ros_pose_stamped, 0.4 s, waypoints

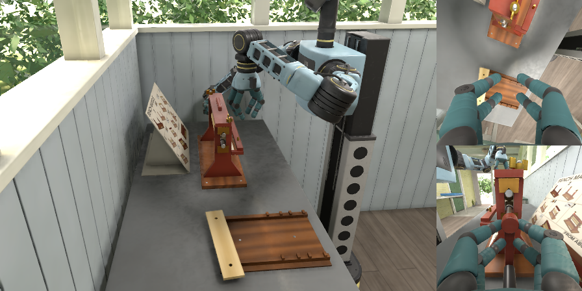R 448 -281 136, -1 100 1, 100 1 0, 17, tips 18 -15 130, 19 18 130, -19 14 130, -19 -13 130. L 385 257 322, 0 0 -100, -94 -35 0, 24, tips 19 20 131, 19 -21 131, -19 -20 131, -19 20 131. Base. Camera 552 1272 705, -7 -90 -44, -100 8 0
right_pose: {position: {x: 0.4480, y: -0.2808, z: 0.1356}, orientation: {x: -0.494, y: -0.503, z: -0.500, w: 0.503}}
right_gripper: {position: 0.0169}
right_thumb: {thumb_x: 0.0179, thumb_y: -0.0152, thumb_z: 0.1297}
right_index: {index_x: 0.0186, index_y: 0.0180, index_z: 0.1303}
right_middle: {middle_x: -0.0186, middle_y: 0.0140, middle_z: 0.1305}
right_ring: {ring_x: -0.0186, ring_y: -0.0131, ring_z: 0.1303}
left_pose: {position: {x: 0.3849, y: 0.2574, z: 0.3218}, orientation: {x: 0.822, y: -0.570, z: 0.000, w: 0.001}}
left_gripper: {position: 0.0239}
left_thumb: {thumb_x: 0.0189, thumb_y: 0.0196, thumb_z: 0.1309}
left_index: {index_x: 0.0186, index_y: -0.0205, index_z: 0.1315}
left_middle: {middle_x: -0.0186, middle_y: -0.0199, middle_z: 0.1309}
left_ring: {ring_x: -0.0186, ring_y: 0.0200, ring_z: 0.1310}
base: {forward: 0.0000, left: 0.0000, turn_left: 0.000}

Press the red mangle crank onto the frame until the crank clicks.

right_pose: {position: {x: 0.4471, y: -0.2734, z: 0.1326}, orientation: {x: -0.499, y: -0.502, z: -0.500, w: 0.499}}
right_gripper: {position: 0.0023}
right_thumb: {thumb_x: 0.0191, thumb_y: 0.0126, thumb_z: 0.1139}
right_index: {index_x: 0.0186, index_y: -0.0249, index_z: 0.0994}
right_middle: {middle_x: -0.0186, middle_y: -0.0279, middle_z: 0.0985}
right_ring: {ring_x: -0.0196, ring_y: 0.0259, ring_z: 0.1013}
left_pose: {position: {x: 0.3848, y: 0.2573, z: 0.3219}, orientation: {x: 0.822, y: -0.570, z: 0.000, w: 0.001}}
left_thumb: {thumb_x: 0.0189, thumb_y: 0.0189, thumb_z: 0.1304}
left_index: {index_x: 0.0186, index_y: -0.0204, index_z: 0.1315}
left_middle: {middle_x: -0.0186, middle_y: -0.0202, middle_z: 0.1301}
left_ring: {ring_x: -0.0186, ring_y: 0.0199, ring_z: 0.1311}
base: {forward: 0.0000, left: 0.0001, turn_left: 0.000}
